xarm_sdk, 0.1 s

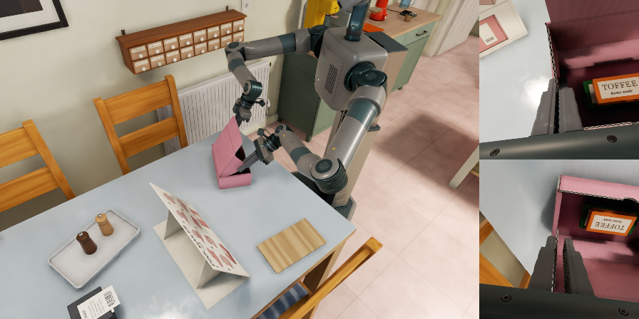R 575 -19 157, 37 -2 -93, 5 100 0, 13. L 585 194 118, 73 -3 -68, -4 -100 0, 2. Base. Camera 834 1105 1100, -19 -69 -70, -97 24 2
right.set_servo_cartesian([575.1, -19.3, 157.4, 180.0, 21.8, 177.4])
right.set_gripper_position(85)
left.set_servo_cartesian([584.6, 193.7, 118.1, 179.6, -47.2, -1.8])
left.set_gripper_position(16)
base.move(0.0, 0.0, 0.0)

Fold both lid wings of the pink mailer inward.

right.set_servo_cartesian([576.8, -19.7, 159.2, 180.0, 20.7, 177.4])
right.set_gripper_position(106)
left.set_servo_cartesian([584.8, 194.0, 116.2, 179.8, -47.0, -2.1])
left.set_gripper_position(0)
base.move(-0.1, 0.0, 0.0)
